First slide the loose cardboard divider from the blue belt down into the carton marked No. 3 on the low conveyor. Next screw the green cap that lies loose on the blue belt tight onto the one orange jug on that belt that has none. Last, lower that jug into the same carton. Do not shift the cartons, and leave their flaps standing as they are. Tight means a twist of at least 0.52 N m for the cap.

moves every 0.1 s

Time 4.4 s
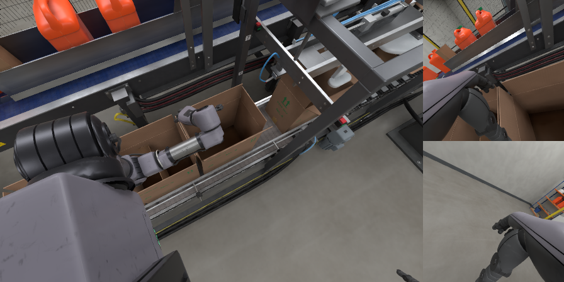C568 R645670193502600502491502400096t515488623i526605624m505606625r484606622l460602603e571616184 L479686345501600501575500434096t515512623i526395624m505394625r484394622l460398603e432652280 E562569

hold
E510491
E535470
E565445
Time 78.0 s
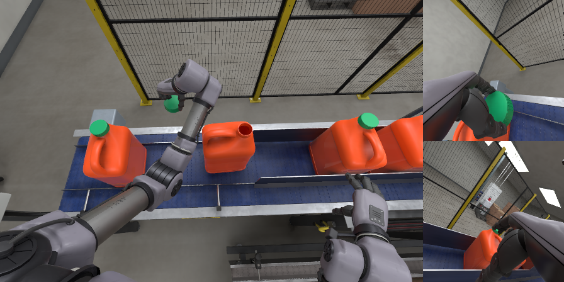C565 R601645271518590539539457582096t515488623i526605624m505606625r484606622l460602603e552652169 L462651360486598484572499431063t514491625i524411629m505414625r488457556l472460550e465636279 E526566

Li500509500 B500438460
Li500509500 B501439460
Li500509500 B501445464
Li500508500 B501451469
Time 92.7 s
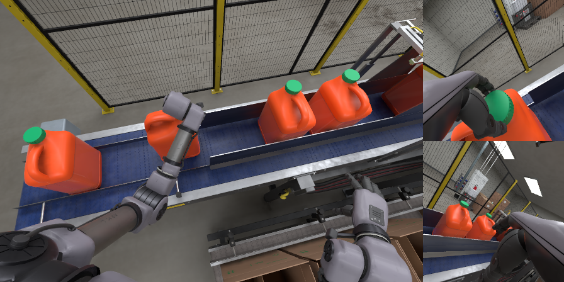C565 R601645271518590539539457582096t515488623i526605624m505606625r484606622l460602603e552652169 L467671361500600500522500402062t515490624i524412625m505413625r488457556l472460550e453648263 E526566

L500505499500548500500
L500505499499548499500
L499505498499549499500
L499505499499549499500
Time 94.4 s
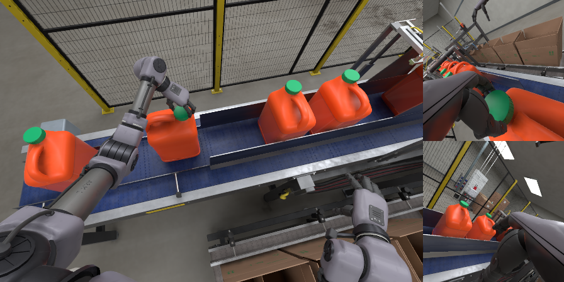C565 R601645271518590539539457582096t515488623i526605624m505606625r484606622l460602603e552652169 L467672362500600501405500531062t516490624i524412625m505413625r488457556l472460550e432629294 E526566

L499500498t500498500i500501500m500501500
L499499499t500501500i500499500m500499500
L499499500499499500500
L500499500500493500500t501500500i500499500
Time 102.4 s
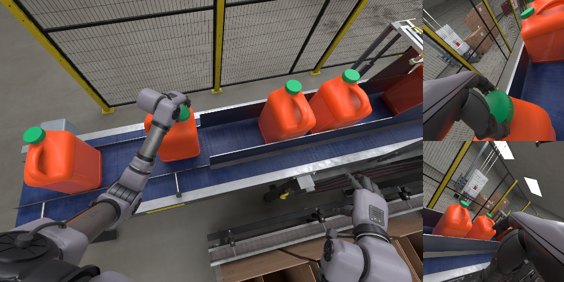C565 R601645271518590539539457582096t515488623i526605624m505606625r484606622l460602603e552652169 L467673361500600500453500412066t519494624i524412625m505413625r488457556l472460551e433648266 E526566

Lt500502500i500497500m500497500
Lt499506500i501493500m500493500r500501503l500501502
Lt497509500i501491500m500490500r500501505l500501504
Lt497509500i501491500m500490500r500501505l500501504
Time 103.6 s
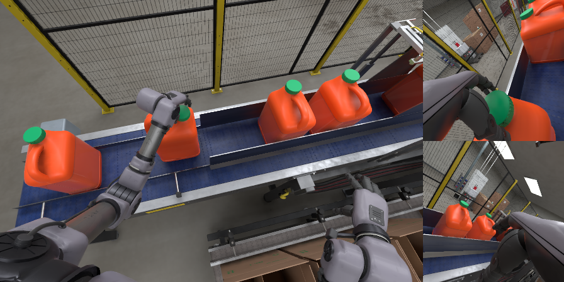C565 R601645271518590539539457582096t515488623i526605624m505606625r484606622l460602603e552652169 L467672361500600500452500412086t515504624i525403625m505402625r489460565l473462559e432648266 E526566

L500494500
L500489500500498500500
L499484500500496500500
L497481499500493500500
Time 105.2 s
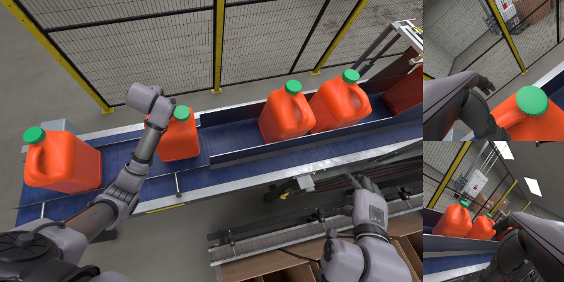C565 R601645271518590539539457582096t515488623i526605624m505606625r484606622l460602603e552652169 L449657358500600500519500402086t515504624i525403625m505402625r489460566l473462559e431648266 E526566

L499499501500499500500
L500500500
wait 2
Lt500501500i500499500r500501501
Lt500504500i500496500m500498500r500502513l500502506
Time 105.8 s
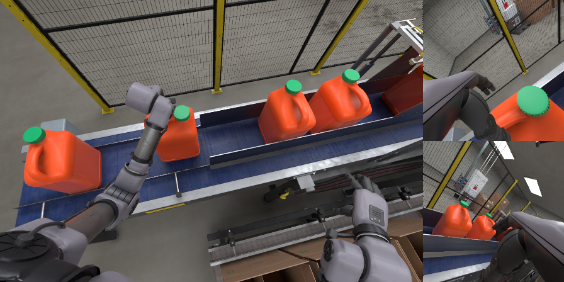C565 R601645271518590539539457582096t515488623i526605624m505606625r484606622l460602603e552652169 L449657358500600500519500402087t515504624i525402625m505402625r489460567l473463560e431648266 E526566

Lt500506499i500495500m500494500r500492537l500499527
Lt500507499i500496500m500492500r497454552l496475546
Li500496499r495439539l489443538
Ll488442515
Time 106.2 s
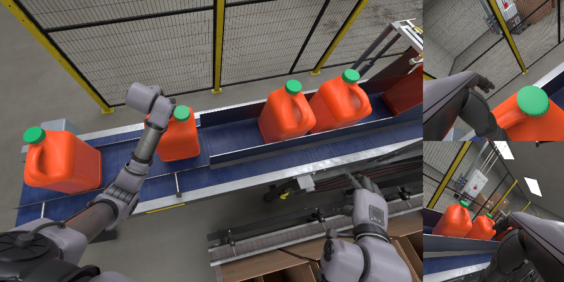C565 R601645271518590539539457582096t515488623i526605624m505606625r484606622l460602603e552652169 L449657358500600500519500402096t515512623i526396625m505394625r486412623l466424610e431648266 E526566

Lr498475501
Li500499500r499488499l497484494
Lt500498500i499506501m500502500r500500499l502510503
L500502500t500495501i499510501m500506500r501507499
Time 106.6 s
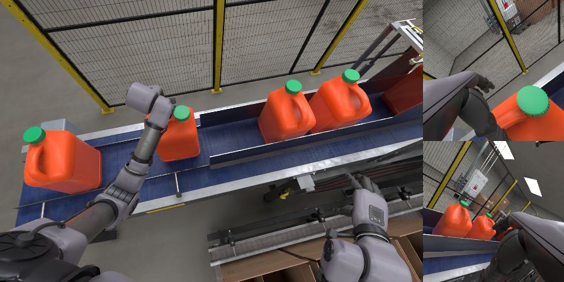C565 R601645271518590539539457582096t515488623i526605624m505606625r484606622l460602603e552652169 L449657358500600500519500402096t515511623i525399625m505395625r484399622l462408607e431648266 E526566

L500504500t500492501i499512501m500509500r501510499
L500507500t500491501i499510500m500510500r501509500
L500510499500499500500t500490500i499510500m500510500r501509500
L500512498t500490500i500504500m500510500r500505500
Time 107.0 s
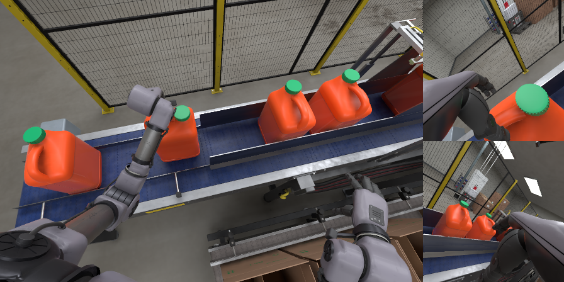C565 R601645271518590539539457582096t515488623i526605624m505606625r484606622l460602603e552652169 L449660357500600500520500402073t515499624i524413625m505408625r485411622l464415609e431649264 E526566

L500514499t500495500i500504500m500505500r500504500
L500515500t500494500m500505500r500504500
L500517500t500495500m500501500
L500520499500499500500t500484500i499507500m500504500
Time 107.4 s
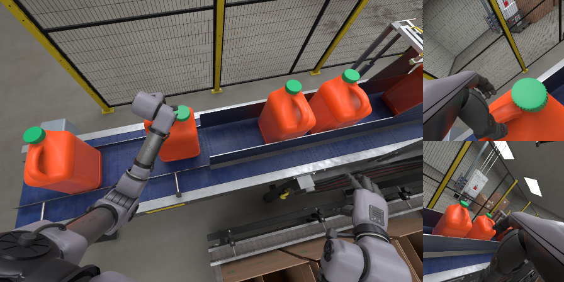C565 R601645271518590539539457582096t515488623i526605624m505606625r484606622l460602603e552652169 L449668357500600500520500402062t515491624i524415625m505413625r486415622l464415609e430650262 E526566

L500521499t500498500i500501500m500502500
L500521500i500499500
L500519500
L500515500
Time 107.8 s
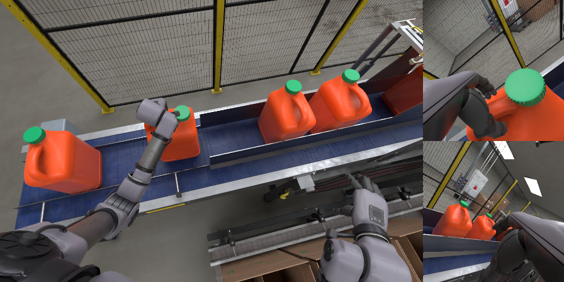C565 R601645271518590539539457582096t515488623i526605624m505606625r484606622l460602603e552652169 L449676357500600500521500402059t515490624i524416625m505415625r486415622l464415609e431651258 E526566

L500510500
hold
L500501500
L500500500
hold
Lt500498500i500502500m500502500r500502500l501503500
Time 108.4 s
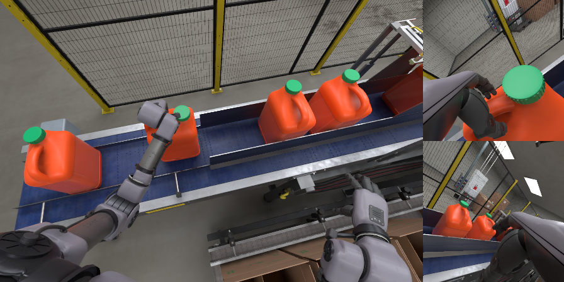C565 R601645271518590539539457582096t515488623i526605624m505606625r484606622l460602603e552652169 L449678357500600500521500402059t515490624i524416625m505415625r486415622l464415609e431651258 E526566

Lt500495500i500505500m500505500r500505500l501506500
Lm500505500l501506500
Lt500495500i500505500m500505500r500505500l501506500
Lt500496500i500505500m500505500r500505500l501506500
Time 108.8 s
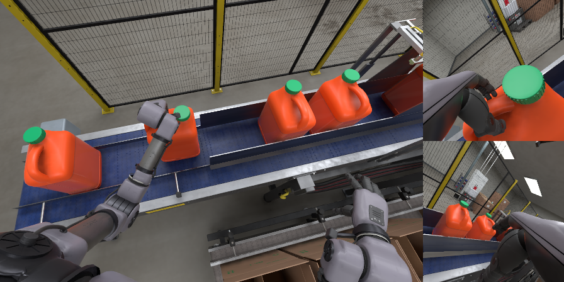C565 R601645271518590539539457582096t515488623i526605624m505606625r484606622l460602603e552652169 L449678357500600500521500402048t515485624i523422625m505421625r486421622l466423609e431651258 E526566

Lt500496500i500505500m500505500r500505500l501506500
Lt500496500i500505500m500505500r500505500l501506500
Lt500496500i500505500m500505500r500505500l501505500
Lt500496500i499505500m500505500r500505500l501505500
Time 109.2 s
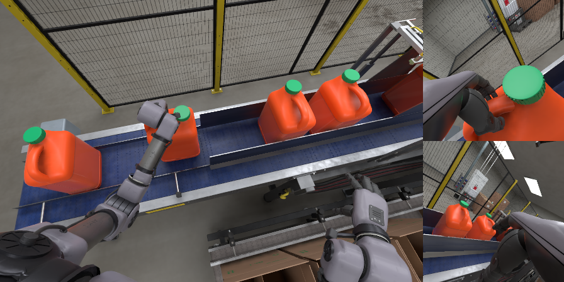C565 R601645271518590539539457582096t515488623i526605624m505606625r484606622l460602603e552652169 L449678357500600500521500402038t515481624i523427626m505428625r487428622l467430609e431651258 E526566

Lt500496500i500501500m500505500r500505500l501505500
Lt500501500m500505500r500505500l501505500
Lt500499500i500503500m500501500r500505500l500502500
Lt501483497i499510498m500503499
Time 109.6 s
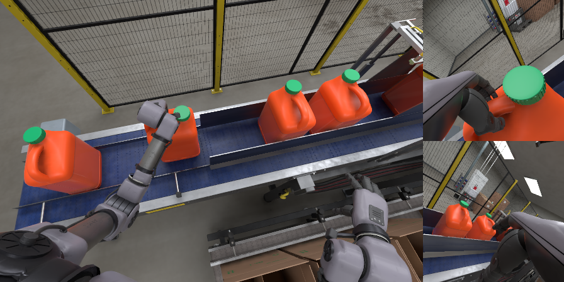C565 R601645271518590539539457582096t515488623i526605624m505606625r484606622l460602603e552652169 L449678357500600500521500402037t515481625i523428626m505431626r487433622l468434609e431651258 E526566

Lt503466489i499517495m500506497r500504499
Lt504457483i498522493m500510496r501507498l500501500
Ll500502500
Lt504459483i498524493m500511496l500502500
Ll500502500
Ll500502500
hold
L500498499l499503500
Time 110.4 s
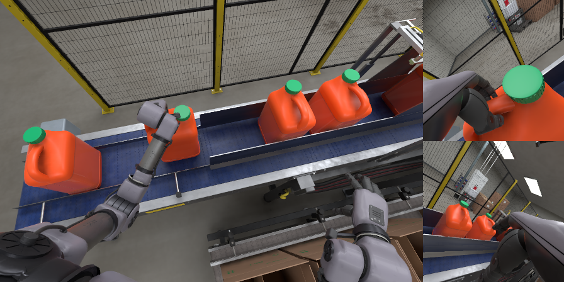C565 R601645271518590539539457582096t515488623i526605624m505606625r484606622l460602603e552652169 L449678357500600501521501402032t515478624i523429625m505432625r487433622l468434609e431651257 E526566

L500496499
L501491499l499503499
L501486498l499503499
L501481497i498524492l499503500
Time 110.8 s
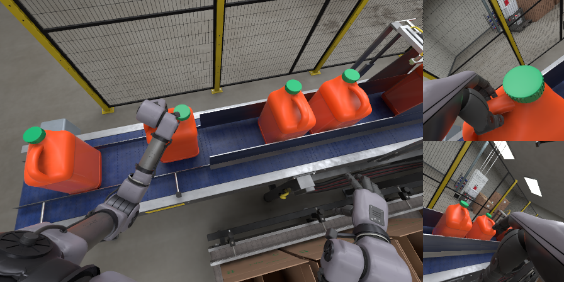C565 R601645271518590539539457582096t515488623i526605624m505606625r484606622l460602603e552652169 L449675356500600500521500402032t515478624i523429626m505432625r488434622l468435609e431651258 E526566

L500476498t504459483l499501500
L500471499l499502500
L500468499l499502500
L500466499l499502500
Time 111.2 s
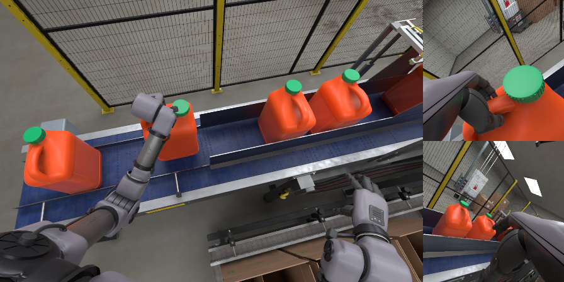C565 R601645271518590539539457582096t515488623i526605624m505606625r484606622l460602603e552652169 L449664355500600500521500402032t515478624i523429626m505432625r488434622l468435609e431650261 E526566

L500466501l499502500
L500469501l499503500
L500475500l499503500
L501482500r501507498l499503499
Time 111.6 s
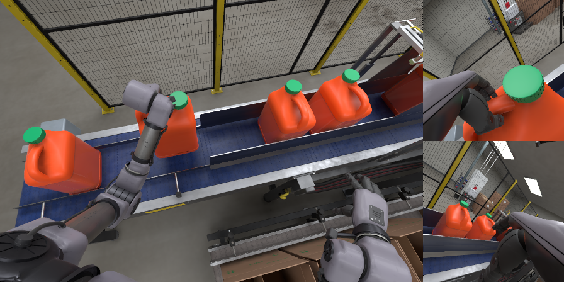C565 R601645271518590539539457582096t515488623i526605624m505606625r484606622l460602603e552652169 L449651355500600500521500402032t515478624i523429626m505432625r488434622l468435610e432648267 E526566

L501489501l499503499
L500494500l498502500
Ll498501500
Ll498502500
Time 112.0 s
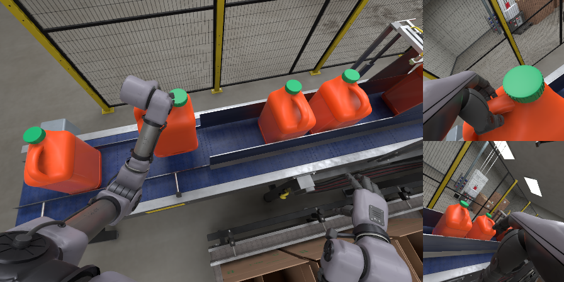C565 R601645271518590539539457582096t515488623i526605624m505606625r484606622l460602603e552652169 L449648355500600500521500402032t516478624i523429626m505432625r488434622l468435609e433647269 E526566

Ll498502500
Ll498502500
Ll498502500 B497497500
Ll498502500 B491492500
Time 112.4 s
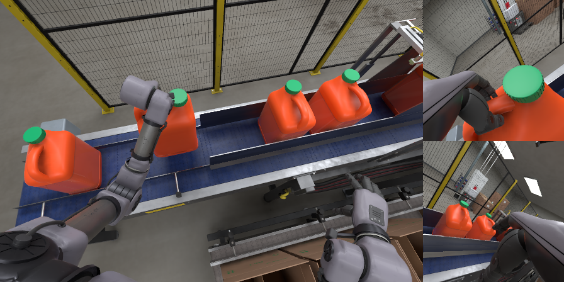C565 R601645271518590539539457582096t515488623i526605624m505606625r484606622l460602603e552652169 L449648355500600500521500402032t516478624i523429626m505432625r488434622l468435609e432647268 E526566

Ll498502500 B484487500
Ll498502500 B477482500
Ll498503499 B470476500
Ll498503499 B465471500
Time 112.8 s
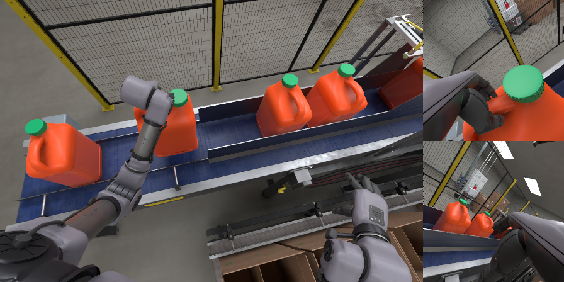C565 R601645271518590539539457582096t515488623i526605624m505606625r484606622l460602603e552652169 L449648355500600500521500402032t516478624i523429626m505432625r488434622l468435609e433647268 E526566

Ll498502500 B461468500
Ll497501500 B456464500
Ll497501500 B453461499
Ll497502500 B450459499
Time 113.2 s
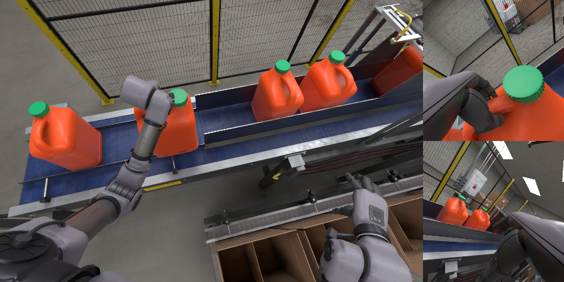C565 R601645271518590539539457582096t515488623i526605624m505606625r484606622l460602603e552652169 L449648355500600500521500402032t516478624i523429626m505432625r488434622l468435609e432647269 E526566

Ll497501500 B448458500
Ll497501500 B447457500
Ll497502500 B447456500
Ll497502500 B447456500
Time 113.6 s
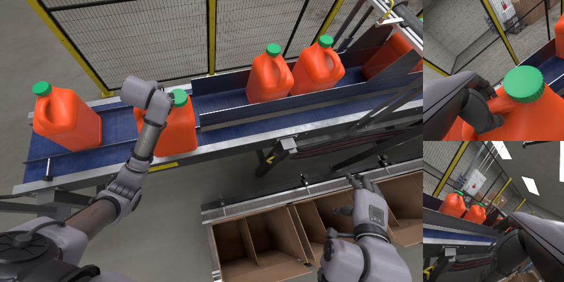C565 R601645271518590539539457582096t515488623i526605624m505606625r484606622l460602603e552652169 L449648355500600500521500402032t516478624i523429626m505432625r488434622l468434609e432647268 E526566

Ll497502500 B448457500
Ll497502500 B450459499
Ll497502500 B452461499
Ll497502500 B456464500
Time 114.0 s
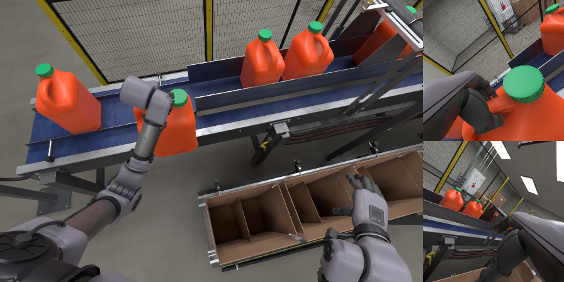C566 R601645271518590539539457582096t515488623i526605624m505606625r484606622l460602603e552652169 L449648355500600500521500402032t516478624i523429626m505432625r488434622l468434609e432647269 E526566

Ll497502500 B461468500
Ll497502500 B466472500
Lm500510497l497502500 B471477500
Lr501507497l497502500 B478482500
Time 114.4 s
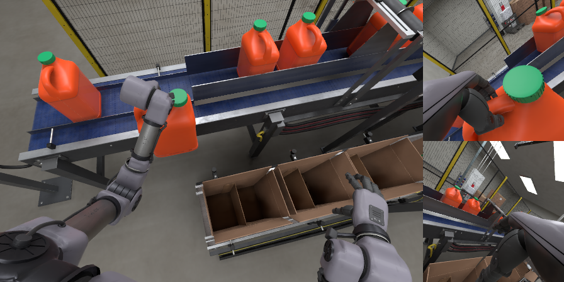C566 R601645271518590539539457582096t515488623i526605624m505606625r484606622l460602603e552652169 L449648355500600500521500402032t516478624i523429626m505432625r488434622l468434609e432647269 E526566

Ll497502500 B485487500
Ll497502500 B491492500
Lr500506498l496502500 B497497499
Ll496502500 B503501496
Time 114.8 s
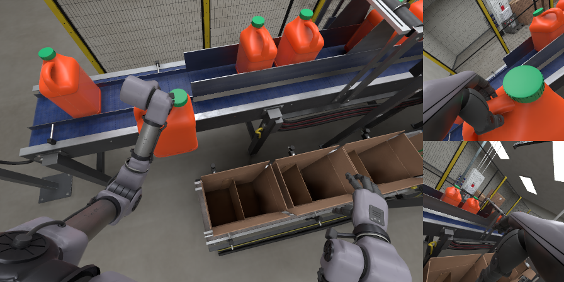C566 R601645271518590539539457582096t515488623i526605624m505606625r484606622l460602603e552652169 L449648355500600500521500402032t516478624i523429626m505432625r488434622l468434609e432647269 E526566

Ll496502500 B509503490
Ll496502500 B514505483
Ll496502500 B519506476
Ll496502500 B524507470
